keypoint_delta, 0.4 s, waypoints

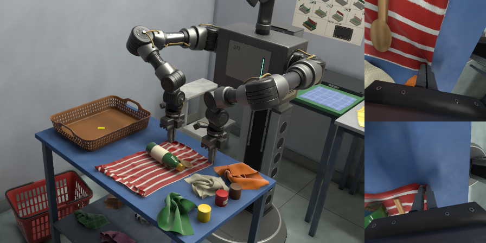R 14 932 1592, 0 100 0, 68 0 73, 7. L 187 932 1445, 0 100 0, 69 0 73, 2. Base. Camera 947, 3 47 88, 100 -7 0

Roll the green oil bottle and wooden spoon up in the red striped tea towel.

R507495512501499504494499498 L505496505503499504497499498 B500500500
